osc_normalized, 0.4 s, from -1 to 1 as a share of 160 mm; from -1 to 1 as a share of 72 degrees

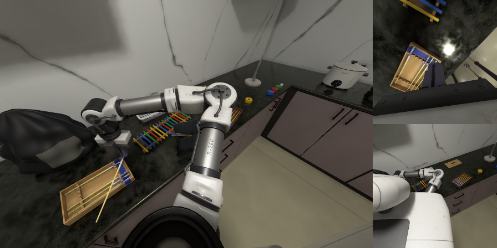R 609 167 1026, 2 -1 -100, -28 -96 0, 5. Base. Head -14 43. Camera 251 -20 1478, 71 -17 -68, -24 -97 0

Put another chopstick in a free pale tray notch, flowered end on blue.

[0.026, 0.248, -0.406, 0.011, 0.008, -0.476, 1.00, 0.000, 0.000, 0.000, 0.000, 0.000]
